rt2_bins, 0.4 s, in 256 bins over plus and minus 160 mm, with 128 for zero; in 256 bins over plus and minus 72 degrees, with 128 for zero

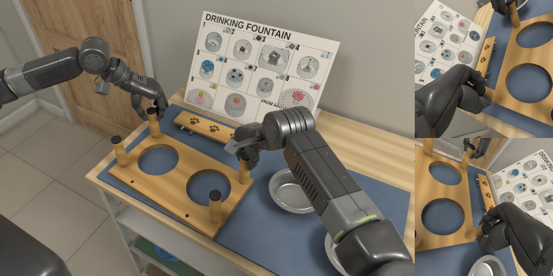R 523 -156 103, -1 -1 -100, 60 80 -1, 18, tips 13 30 124, 21 64 125, 4 61 125, -13 59 121, -28 61 109. L 543 145 103, 0 0 -100, -63 77 0, 18, tips 15 -31 124, 21 -65 125, 4 -62 125, -13 -59 122, -28 -60 109. Base. Camera 64 -334 681, 59 37 -71, 51 -86 -2

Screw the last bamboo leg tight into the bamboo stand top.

0 128 129 128 128 127 61 241 128 120 131 129 133 129 128 131 129 128 128 128 128 128 128 129 128 127 128 129 60 247 127 136 131 128 124 130 128 125 129 128 128 128 128 128 128 128 128 128
